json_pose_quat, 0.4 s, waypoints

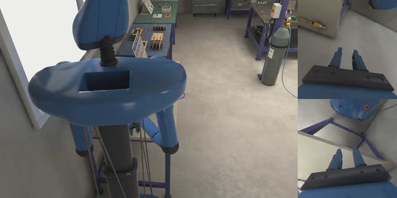R 282 -61 121, 15 7 -99, -42 91 0, 34. L 359 325 131, 6 38 -92, -100 0 -6, 34. Base. Camera -940 -150 1269, 81 -2 -58, -5 -100 -4
{"right": {"position": [0.282, -0.061, 0.121], "rotation": [0.082, -0.214, 0.973, 0.020], "gripper": 0.034}, "left": {"position": [0.359, 0.325, 0.131], "rotation": [0.159, -0.696, 0.691, 0.116], "gripper": 0.034}, "base": [0.000, 0.000, 0.000]}

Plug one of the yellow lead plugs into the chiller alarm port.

{"right": {"position": [0.283, -0.061, 0.121], "rotation": [0.082, -0.214, 0.973, 0.019]}, "left": {"position": [0.426, 0.327, 0.108], "rotation": [0.140, -0.888, 0.430, 0.086]}}
